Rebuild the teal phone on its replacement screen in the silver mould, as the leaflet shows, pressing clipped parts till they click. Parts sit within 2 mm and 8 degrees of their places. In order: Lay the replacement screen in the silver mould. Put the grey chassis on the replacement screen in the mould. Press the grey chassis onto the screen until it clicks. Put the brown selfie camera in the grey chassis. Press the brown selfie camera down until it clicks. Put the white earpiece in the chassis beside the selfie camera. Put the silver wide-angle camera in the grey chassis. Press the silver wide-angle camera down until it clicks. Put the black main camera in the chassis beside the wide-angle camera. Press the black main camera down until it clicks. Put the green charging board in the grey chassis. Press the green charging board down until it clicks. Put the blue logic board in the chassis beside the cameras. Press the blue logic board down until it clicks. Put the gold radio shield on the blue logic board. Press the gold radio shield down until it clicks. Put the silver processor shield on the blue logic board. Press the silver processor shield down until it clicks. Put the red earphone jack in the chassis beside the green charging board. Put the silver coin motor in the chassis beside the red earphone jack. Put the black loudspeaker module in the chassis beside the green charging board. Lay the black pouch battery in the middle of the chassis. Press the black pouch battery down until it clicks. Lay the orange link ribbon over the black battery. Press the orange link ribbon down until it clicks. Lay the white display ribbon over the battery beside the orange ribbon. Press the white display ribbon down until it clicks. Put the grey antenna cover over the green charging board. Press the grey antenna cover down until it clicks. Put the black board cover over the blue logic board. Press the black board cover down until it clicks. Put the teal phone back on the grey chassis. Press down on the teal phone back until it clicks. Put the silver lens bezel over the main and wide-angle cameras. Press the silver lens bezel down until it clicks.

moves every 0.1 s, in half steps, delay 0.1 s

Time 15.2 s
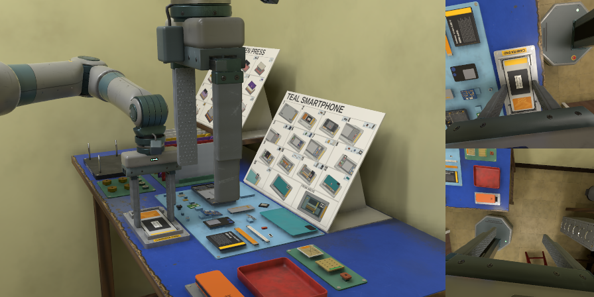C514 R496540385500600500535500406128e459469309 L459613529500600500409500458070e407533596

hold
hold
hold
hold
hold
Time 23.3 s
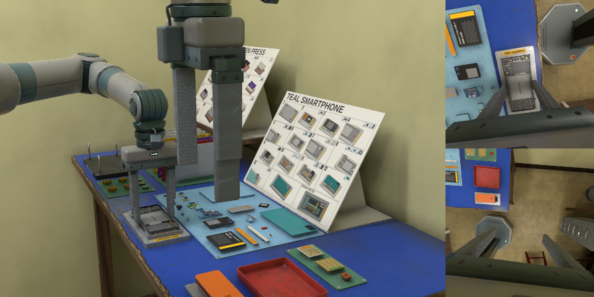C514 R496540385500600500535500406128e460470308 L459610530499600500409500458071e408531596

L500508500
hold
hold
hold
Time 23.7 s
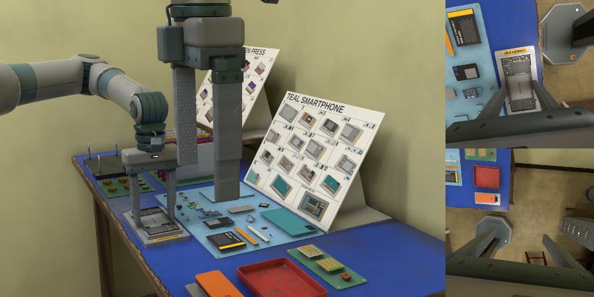C514 R496540385500600500535500406128e460470308 L459612530499600500409500458071e408532596

L498500501
hold
hold
L498500501502500499504
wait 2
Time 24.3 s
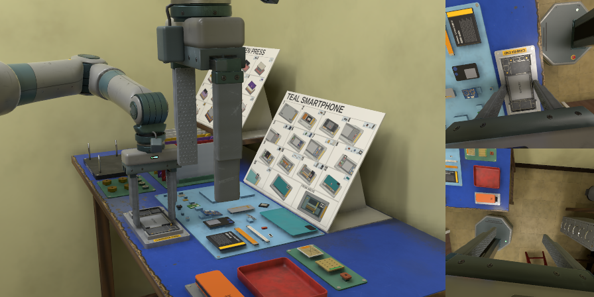C514 R496540385500600500535500406128e460470308 L459612530499600501409500458075e408532596

L497498499
hold
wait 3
L497490499
L497482499
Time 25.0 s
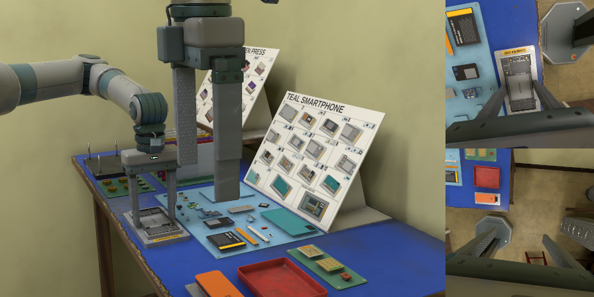C514 R496540385500600500535500406128e460470308 L459612530500600501409500458075e408532596

L499480498
L499486496497500499486
L499496498
hold
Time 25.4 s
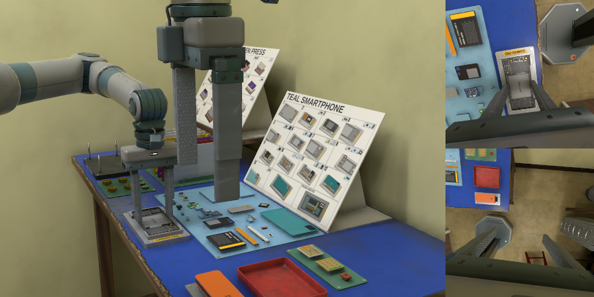C514 R496540385500600500535500406128e460470308 L459610529500600500409500458061e408531596

L497506499
L497508499
L497512499
L500514500
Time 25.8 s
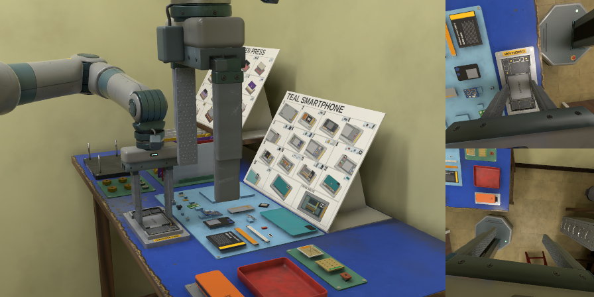C514 R496540385500600500535500406128e460470308 L459611529500600500409500458061e408532596

L500516500
L498520501
L498524501
L498526501
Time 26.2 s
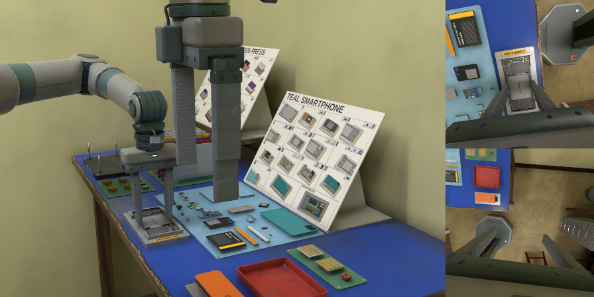C514 R496540385500600500535500406128e460470308 L459611529500600500409500458061e408532596

hold
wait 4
L498510501
L499496504
L502484531
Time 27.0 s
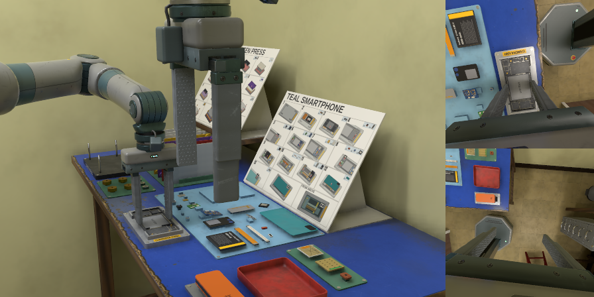C514 R496540385500600500535500406128e460470309 L459611529500600500409500458061e408532596

Re501500502 L505472564e451478517
L507472599e428476523
L506476621500500500460
L508486633500500500460
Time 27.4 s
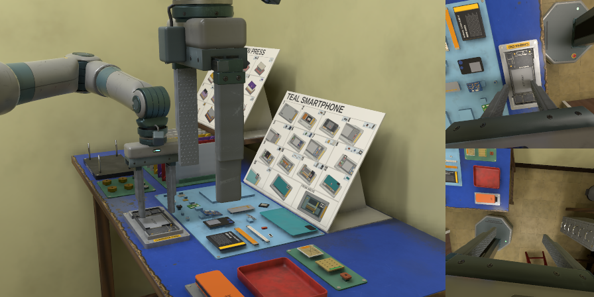C514 R496540385500600500535500406128e460470308 L460608538500600500409500458061e399529599

L510494638500500500467
L511500636
L511504630
L507508612
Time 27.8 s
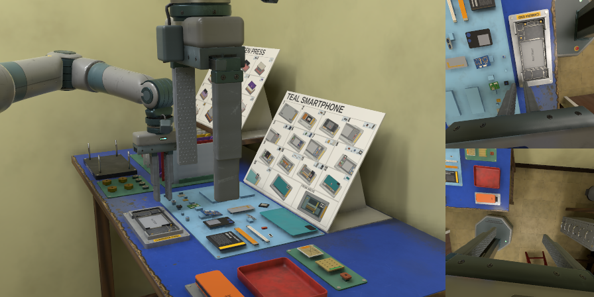C514 R496540386500600500535500406128e460470308 L462607559500600499409499458019e388529601

L506512591
L503518563
L502520537e494504502
L500516517
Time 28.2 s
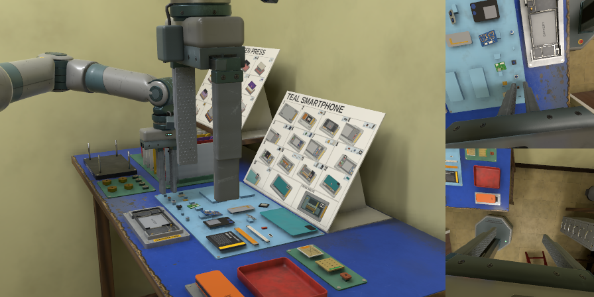C514 R496540386500600500535500406128e460470308 L463609573500600499409499458019e384531602

hold
hold
hold
hold
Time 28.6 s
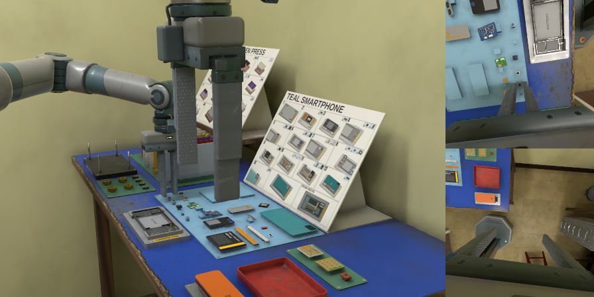C514 R496540386500600500535500406128e460470308 L463611574500600500409500458019e384531602

hold
hold
L499498498
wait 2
L499502498502502499497
L499508498502504499496
L499510498
L499510498500504500500
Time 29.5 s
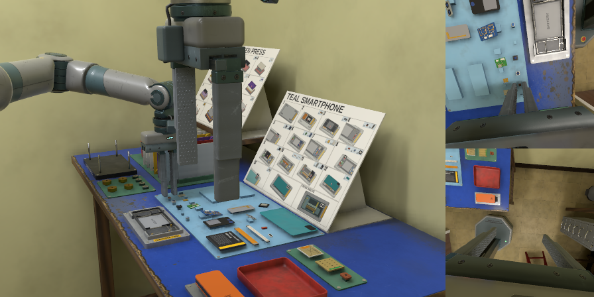C514 R496540386500600500535500406128e460470308 L463612574500600500409500459015e384531602

L499508498
hold
hold
hold
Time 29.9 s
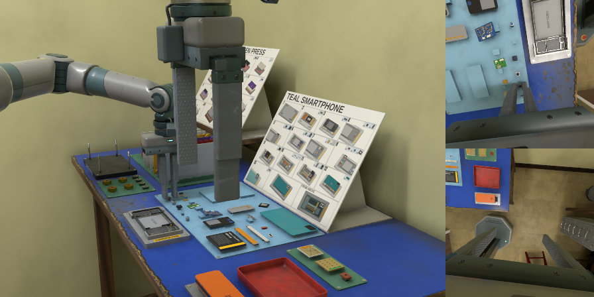C514 R496540386500600500535500406128e460470308 L463613574500600500408500460015e384531602

L497498499500500500497
L497498499500500500496
L497498499500500500497
hold
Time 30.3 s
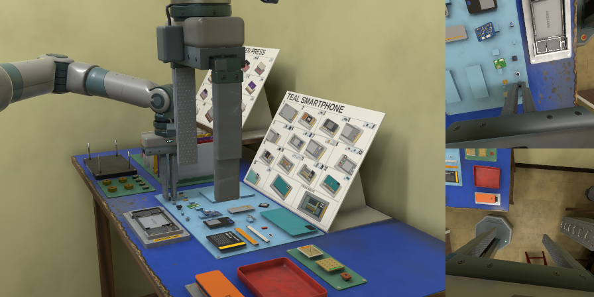C514 R496540386500600500535500406128e460470308 L463613574500600500408500460009e384531602

L497498499500500500497
hold
hold
hold
L499482496
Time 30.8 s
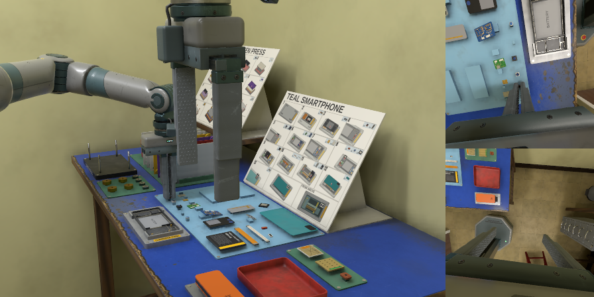C514 R496540386500600500535500406128e460470308 L463613574500600500408500460006e384531602

L500466487
L500452458
L498448422
L498458386500498500500e550480491
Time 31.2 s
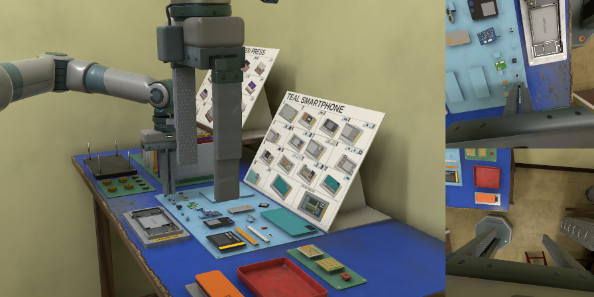C514 R496540386500600500535500406128e460470308 L463608569500600500408500460006e385530602

L497474363e567482487
L497486351500498500500
L495494347
L495496345
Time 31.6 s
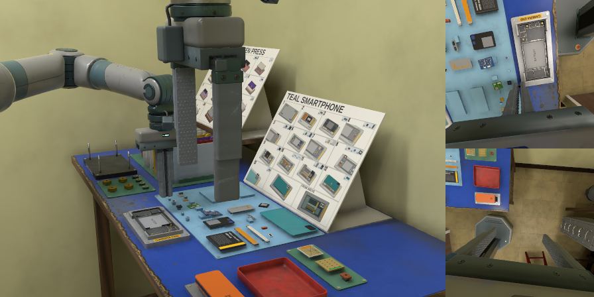C514 R496540386500600500535500406128e460470308 L463605548500600501409501459006e396527599

L495498347
L496502349498498501500
L497504357e619500448
L496512374
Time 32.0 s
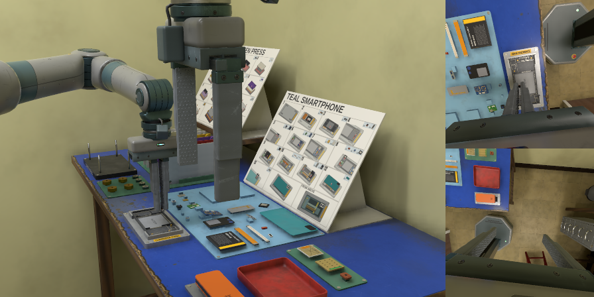C514 R496540385500600500535500406128e460470308 L463605525500600501409500459006e414528593

L495518396
L496526427
L496526457
L497520480
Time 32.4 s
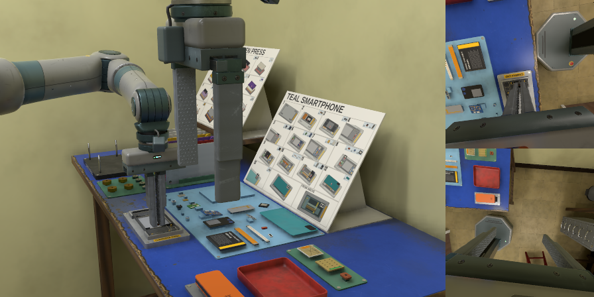C514 R496540385500600500535500406128e460469308 L463608512500600501409500458006e426530587

hold
hold
hold
hold
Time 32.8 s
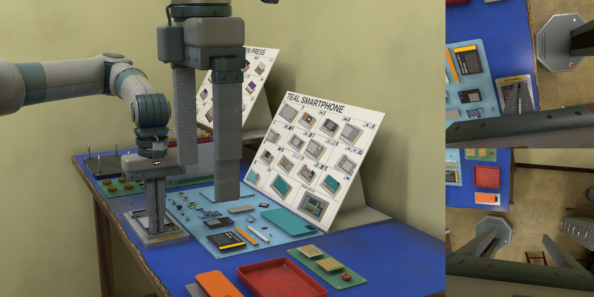C514 R496540385500600500535500406128e460470308 L463610511500600500409500458006e427531586

hold
hold
hold
hold
hold
L496498501
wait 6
L499500503
L499502504
L499504504
L499506503
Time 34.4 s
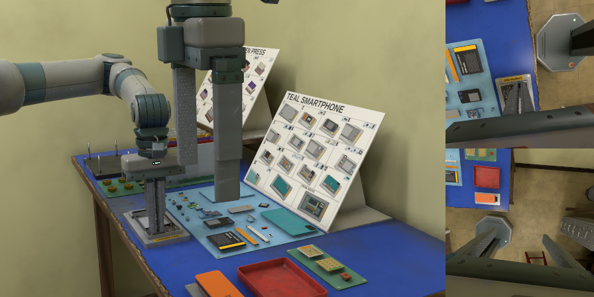C514 R496540385500600500535500406128e460470308 L463610511500600500409500458006e426531587

L498506501
hold
hold
L498500501502500499504
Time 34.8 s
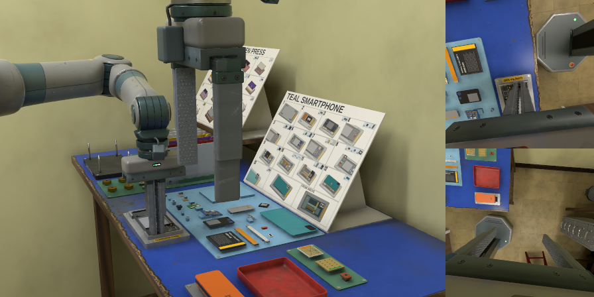C514 R496540385500600500535500406128e460470308 L463611511500600500409500458006e426532587

hold
hold
hold
hold
hold
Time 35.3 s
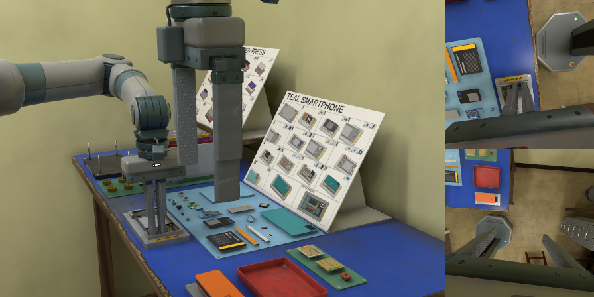C514 R496540385500600500535500406128e460470308 L463611511500600501409500458010e426532586

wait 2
L498496501
L498494501
L497494510
L497496516498500501490
L497498516
L498502511
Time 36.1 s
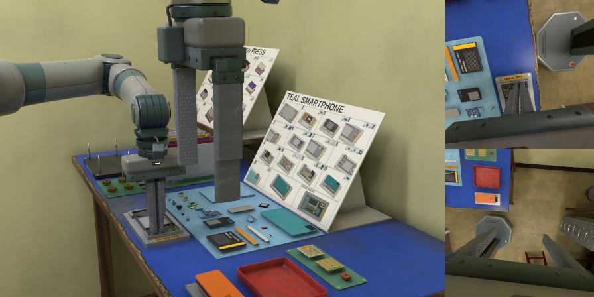C514 R496540385500600500535500406128e460470308 L463610513500600500409500458000e425531588

L498504505
L498506501
L498508501
L497510499
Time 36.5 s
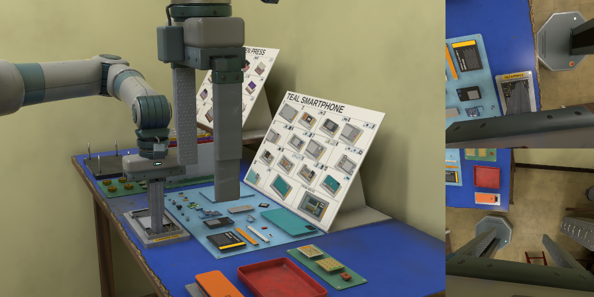C514 R496540385500600500535500406128e460470308 L463611514499600500409500458000e424532588

L498510501
L498512501
hold
L497512499
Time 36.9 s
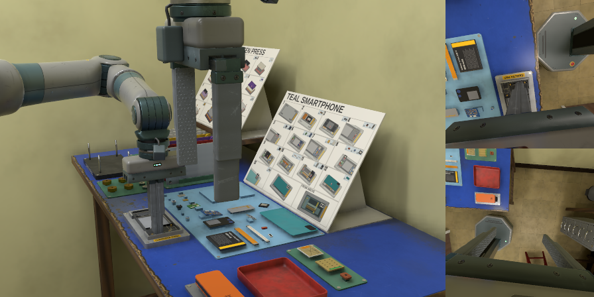C514 R496540385500600500535500406128e460469308 L463612514500600500409500458000e424532588

hold
hold
hold
L497498499500498500500
L502484499500492500500
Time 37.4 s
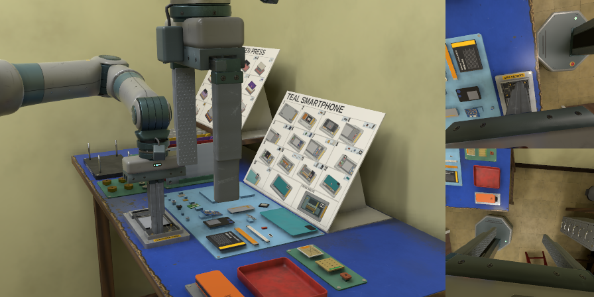C514 R496540385500600500535500406128e460469308 L463612514500600500409500458000e424532588

L530470500500474500500
L561460500502454499500
L596464501502436499500e545478472
L616476500502424499527e557484463
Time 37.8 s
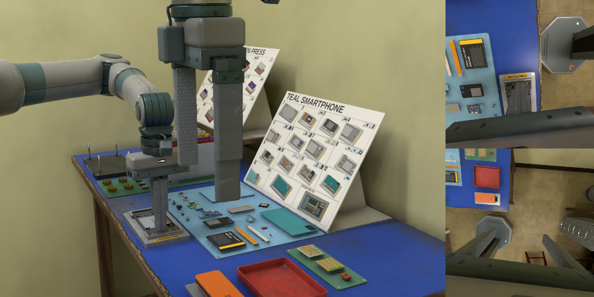C514 R496540385500600500535500406128e460470308 L468608514500600500416500446000e427530586

L630488501500416500500e561492457
L636492501499414498500e567498449
L636496501499414498500e566500447
L636498501501414497500
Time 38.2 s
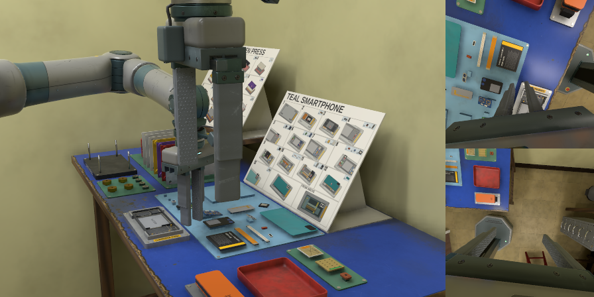C514 R496540385500600500535500406128e460470308 L488606514499600500446499416027e437529579

L636498501501412497500
L636500501501414497500
L630506501501416497500
L621512502501422497500
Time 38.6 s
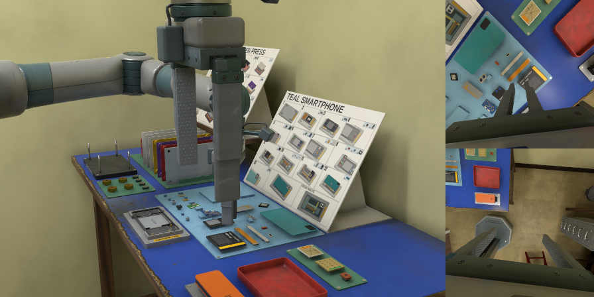C514 R496540385500600500535500406128e459470308 L508606514499600500489500401027e448530569

L600524501501432497500
L577532501501444497500
L547536502501460497500e526520465
L524532502501474497500
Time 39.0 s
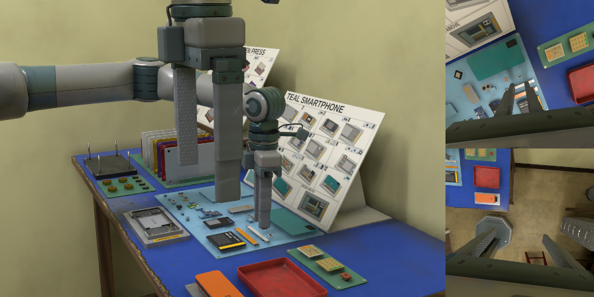C514 R496540385500600500535500406128e459470308 L524610514498600500524500403027e455533561

L509522501
hold
L498504501499498498500
L498500501
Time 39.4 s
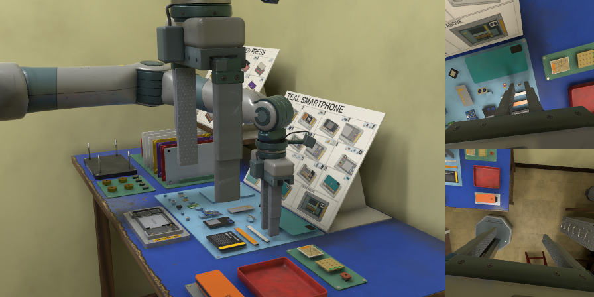C514 R496540385500600500535500406128e460470308 L526613514499600500532501405027e456534560

hold
hold
L499504503500500500497
L499508503500500500496
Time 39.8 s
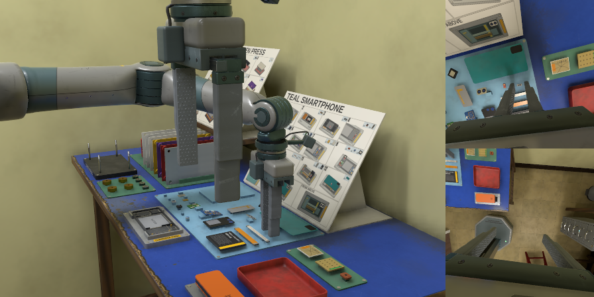C514 R496540385500600500535500406128e460470308 L526613514499600500532500405024e455534560

L499512503499500498497
L498510501
hold
L496502501
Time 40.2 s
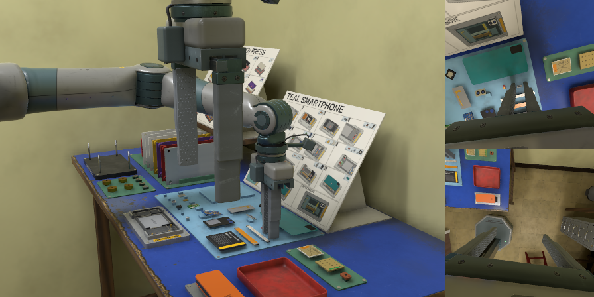C514 R496540385500600500535500406128e460470308 L526615514500600500532500405021e455535560

hold
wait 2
L498498501500500500497
hold
L498498501500502500497
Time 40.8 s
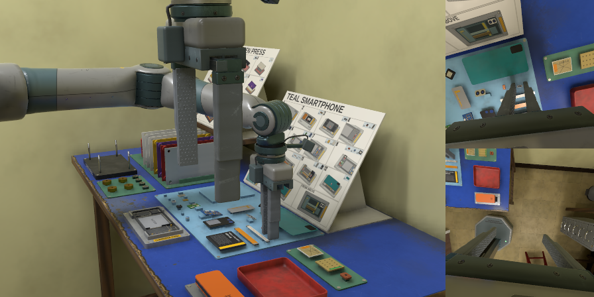C514 R496540385500600500535500406128e460470308 L526615514500600500532500405018e455535560

hold
L498498501500500500497
hold
hold
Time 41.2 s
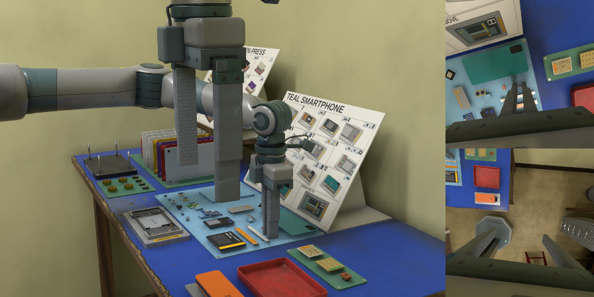C514 R496540385500600500535500406128e460470308 L526615514500600500532500405013e455535560

hold
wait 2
L496484501500508500500
L490466501500518500500
L462448501500538500500
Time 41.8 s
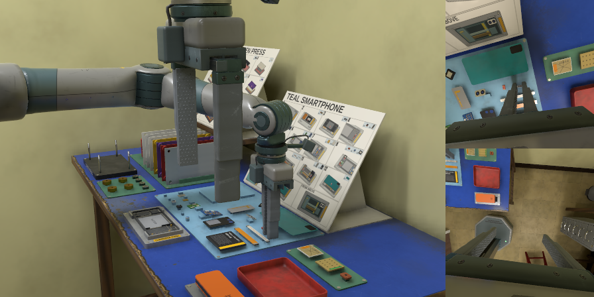C514 R496540385500600500535500406128e460470308 L526615514500600500531500405013e455535560

L430440499500558500500
Re503500503 L394448499500578500500e449468560
L370464499500588500500e439472568
L356480499500594500500
